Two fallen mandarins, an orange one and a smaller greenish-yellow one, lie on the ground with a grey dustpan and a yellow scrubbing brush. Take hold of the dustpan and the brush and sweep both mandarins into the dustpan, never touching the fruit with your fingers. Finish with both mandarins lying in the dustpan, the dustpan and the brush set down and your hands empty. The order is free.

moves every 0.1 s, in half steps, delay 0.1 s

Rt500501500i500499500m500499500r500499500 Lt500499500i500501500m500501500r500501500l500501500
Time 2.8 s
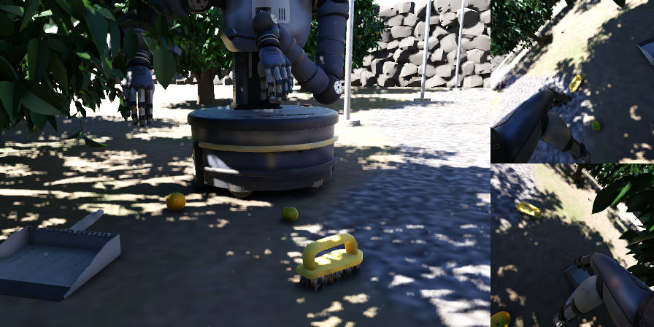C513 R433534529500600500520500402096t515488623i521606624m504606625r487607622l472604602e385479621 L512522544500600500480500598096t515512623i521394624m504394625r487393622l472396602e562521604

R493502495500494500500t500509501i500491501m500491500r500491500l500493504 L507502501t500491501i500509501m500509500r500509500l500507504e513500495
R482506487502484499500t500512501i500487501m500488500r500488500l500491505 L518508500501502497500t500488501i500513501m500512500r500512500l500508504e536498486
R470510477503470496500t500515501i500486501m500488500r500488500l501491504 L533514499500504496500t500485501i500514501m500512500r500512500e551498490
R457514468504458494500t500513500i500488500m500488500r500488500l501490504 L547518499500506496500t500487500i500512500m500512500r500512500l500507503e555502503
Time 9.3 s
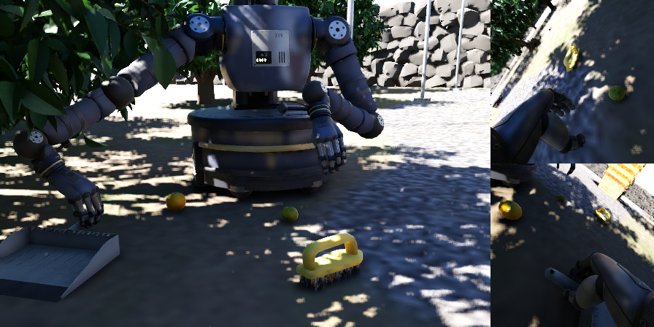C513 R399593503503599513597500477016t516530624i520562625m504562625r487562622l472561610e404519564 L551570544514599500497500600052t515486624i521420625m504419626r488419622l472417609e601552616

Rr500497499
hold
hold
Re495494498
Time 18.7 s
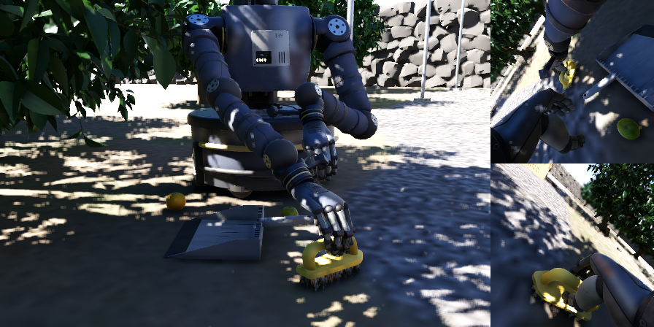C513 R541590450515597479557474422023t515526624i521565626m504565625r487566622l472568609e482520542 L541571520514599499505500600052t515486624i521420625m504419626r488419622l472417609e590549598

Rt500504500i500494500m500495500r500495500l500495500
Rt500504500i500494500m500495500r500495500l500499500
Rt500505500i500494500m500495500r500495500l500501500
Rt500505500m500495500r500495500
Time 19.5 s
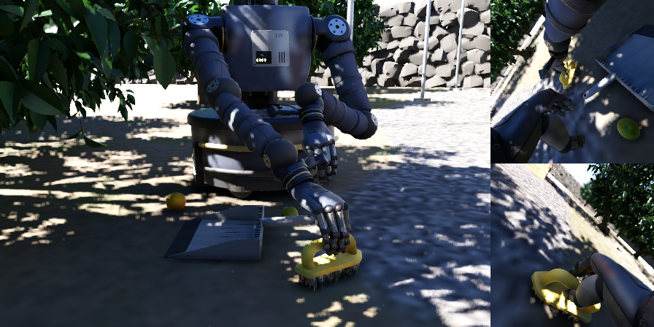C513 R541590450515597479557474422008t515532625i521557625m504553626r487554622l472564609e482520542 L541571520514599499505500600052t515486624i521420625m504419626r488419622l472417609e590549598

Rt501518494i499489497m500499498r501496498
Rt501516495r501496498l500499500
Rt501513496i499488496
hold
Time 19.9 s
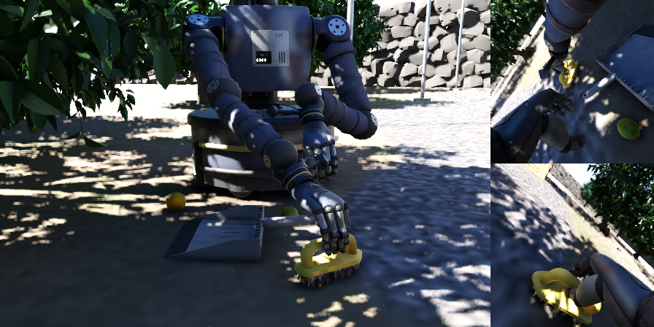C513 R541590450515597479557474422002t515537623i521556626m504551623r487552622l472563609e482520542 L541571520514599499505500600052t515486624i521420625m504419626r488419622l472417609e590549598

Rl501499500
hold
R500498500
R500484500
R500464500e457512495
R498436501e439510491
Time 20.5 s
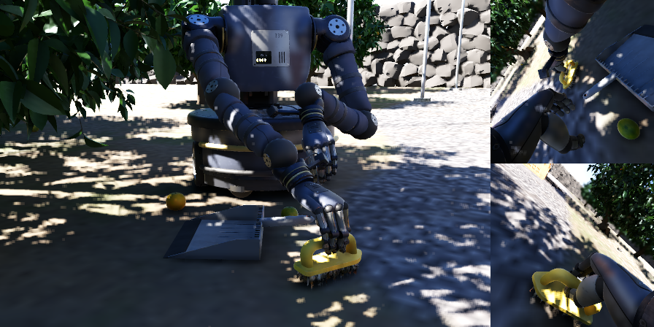C513 R541589450515597479557474422002t515536624i521556626m504551623r488552622l473562609e480521542 L541571520514599499505500600052t515486624i521420625m504419626r488419622l472417609e590549598

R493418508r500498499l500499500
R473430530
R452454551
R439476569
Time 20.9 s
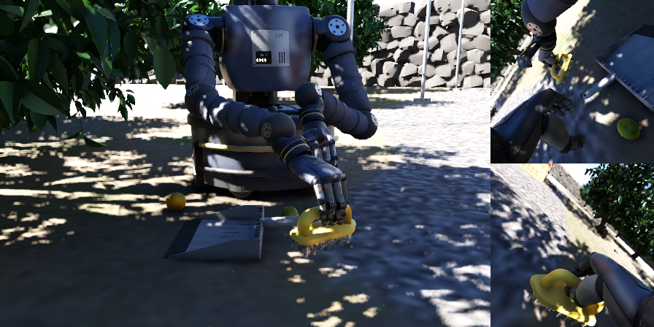C513 R538575453515597479557474422000t515538623i521553625m504551623r488549621l472562609e465525542 L541571520514599499505500600052t515486624i521420625m504419626r488419622l472417609e590549598

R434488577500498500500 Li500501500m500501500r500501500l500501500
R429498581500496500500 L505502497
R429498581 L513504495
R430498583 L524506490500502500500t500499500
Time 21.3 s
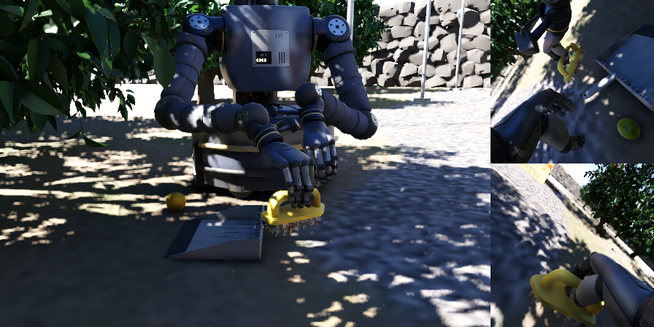C513 R524572468515596478557473422000t515538623i521553625m504551623r488549621l472562609e443533551 L541571520514599499505500600051t515486624i521420625m504420626r488420622l472418609e590549598

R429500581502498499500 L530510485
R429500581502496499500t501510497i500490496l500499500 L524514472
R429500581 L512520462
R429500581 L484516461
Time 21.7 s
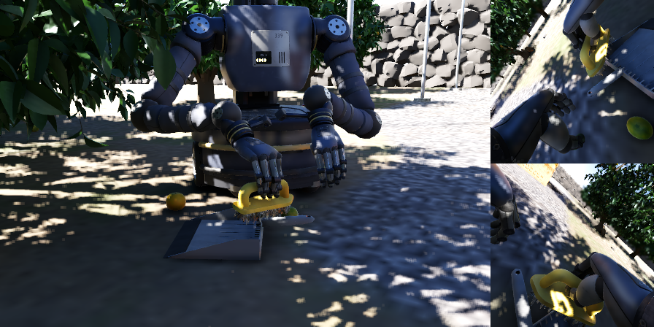C513 R509571486516596478558473423000t515538623i521553625m504551623r488549621l472562609e423536563 L546573516514599499506500600050t515486624i521420625m504420626r488420622l472418609e593549598

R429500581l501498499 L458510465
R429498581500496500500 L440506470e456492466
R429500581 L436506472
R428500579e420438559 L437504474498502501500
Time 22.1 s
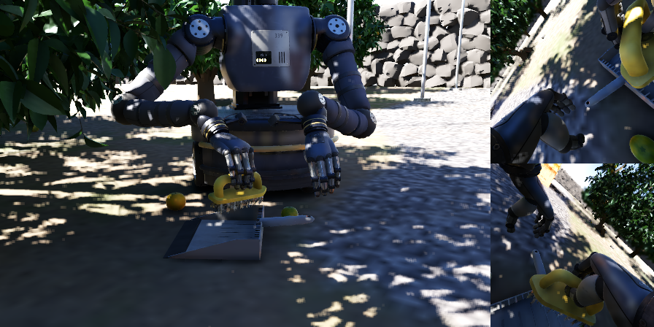C513 R494571504516596479559473424000t515538623i522552625m504551623r488549621l473561609e405531578 L539576509514599500506499600050t515486624i521420625m504420626r488420622l472418609e586547592

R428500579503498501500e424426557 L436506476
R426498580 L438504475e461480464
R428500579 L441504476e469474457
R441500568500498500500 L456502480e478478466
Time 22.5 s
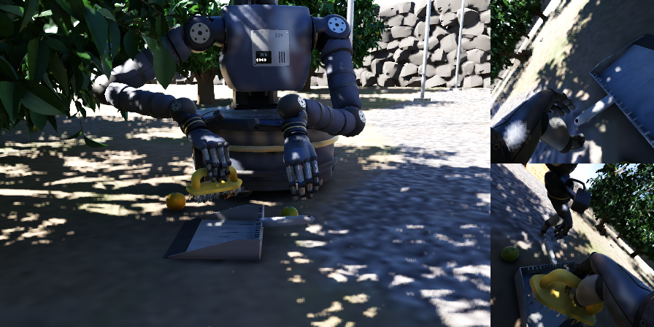C513 R478571521516596479560474425000t515538623i522552625m504551623r488549621l473561609e389516591 L525577503514599499507500600050t515486624i521420625m504420626r488420622l472418609e576544585

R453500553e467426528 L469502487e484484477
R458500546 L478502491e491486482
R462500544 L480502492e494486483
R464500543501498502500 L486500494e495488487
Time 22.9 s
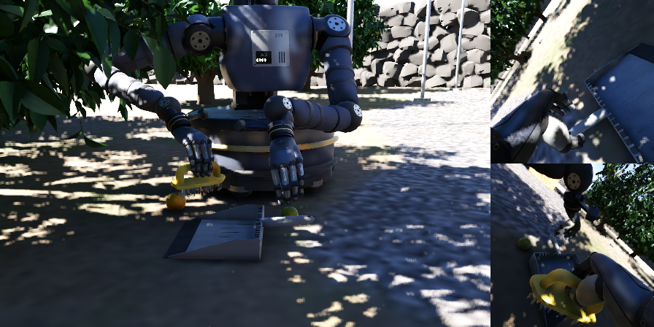C513 R467571533517596479561473425000t515538623i522552625m504551623r488549621l473561609e381500599 L518578500514599499507500600050t515486624i521420625m504420626r488420622l472418609e572540579

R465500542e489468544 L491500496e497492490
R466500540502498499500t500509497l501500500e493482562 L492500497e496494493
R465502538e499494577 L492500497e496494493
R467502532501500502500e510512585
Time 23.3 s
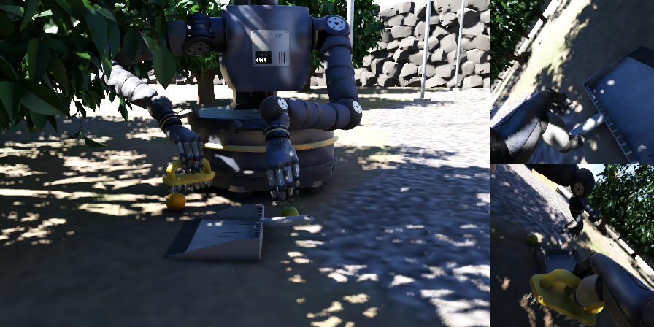C513 R460571543517596480562474426000t515538623i522552625m504551623r488549621l473561609e378493609 L515578499514599499507500600050t515486624i521420625m504420626r488420622l472418609e572538576

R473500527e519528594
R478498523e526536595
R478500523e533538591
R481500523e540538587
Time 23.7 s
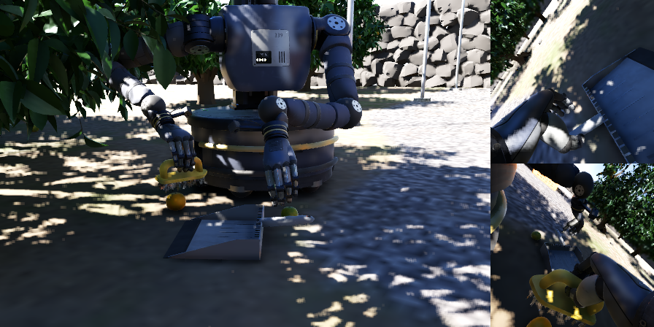C513 R454571549517597480561474425000t515538623i522551625m504551623r488549621l473562609e382497629 L515578499514599499507500600050t515486624i521420625m504420626r488420622l472418609e571538576

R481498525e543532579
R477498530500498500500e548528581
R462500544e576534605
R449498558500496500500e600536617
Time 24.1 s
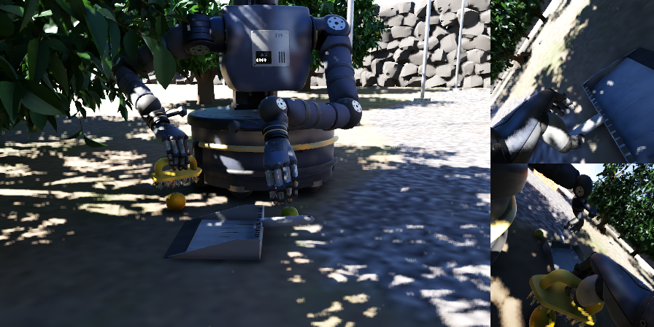C513 R450571554517597480562474426000t515538623i522551625m504551623r488549621l473562609e391504646 L515578499514599499507500600050t515486624i521420625m504420626r488420622l472418609e572538576

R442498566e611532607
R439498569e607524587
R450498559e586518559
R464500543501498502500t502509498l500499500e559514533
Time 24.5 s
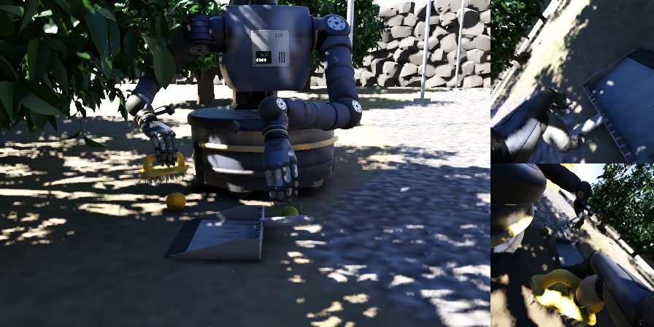C513 R438571567517596480563474427000t515538623i522551625m504551623r488549621l473562609e414511669 L515578499514599499507500600050t515486624i521420625m504420626r488420622l472418609e572538576

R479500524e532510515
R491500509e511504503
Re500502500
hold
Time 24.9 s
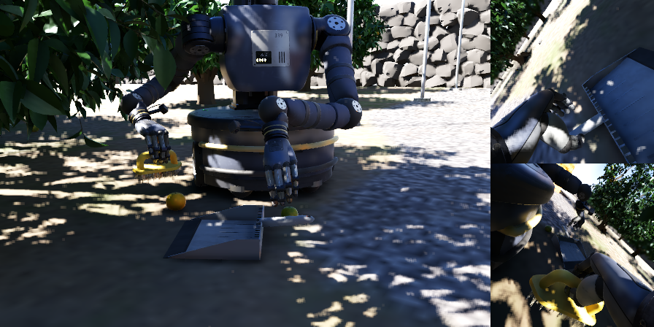C513 R433571574517597480563474427000t515538623i522551625m504551623r488549621l473561609e423513673 L515578499514599499507500600050t515486624i521420625m504420626r488420622l472418609e572538576

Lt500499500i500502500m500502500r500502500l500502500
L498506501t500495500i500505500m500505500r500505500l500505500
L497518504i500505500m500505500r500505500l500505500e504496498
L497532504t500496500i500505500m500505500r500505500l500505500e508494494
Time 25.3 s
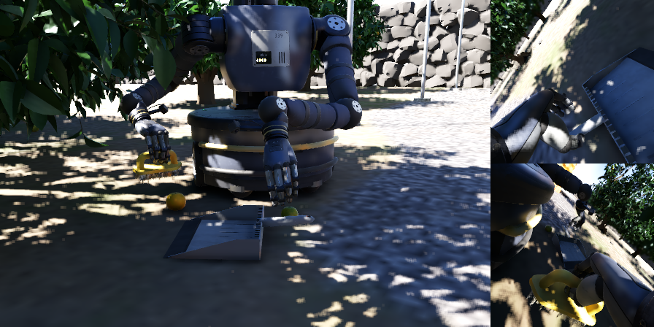C513 R433571574517597481563474427000t515538623i522551625m504551623r488549621l473561609e422513673 L515579499514599499507500600047t515484624i521423625m504422626r488422622l472420609e571538576

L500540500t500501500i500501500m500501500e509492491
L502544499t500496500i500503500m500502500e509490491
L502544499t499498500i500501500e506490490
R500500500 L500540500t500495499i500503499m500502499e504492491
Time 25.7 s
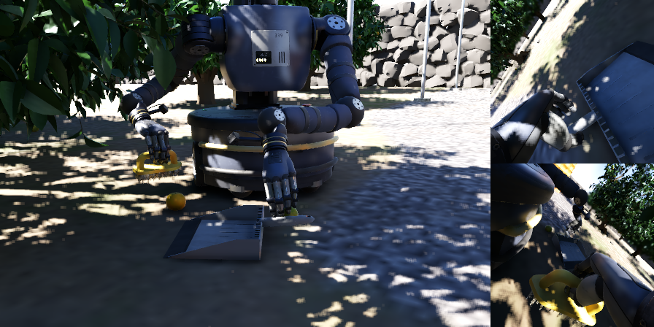C513 R433571574517597481563474427000t515538623i522551625m504551623r488549621l473561609e422513673 L514587499514599499507500600040t515481624i521427625m504426626r488427622l472425609e573536575

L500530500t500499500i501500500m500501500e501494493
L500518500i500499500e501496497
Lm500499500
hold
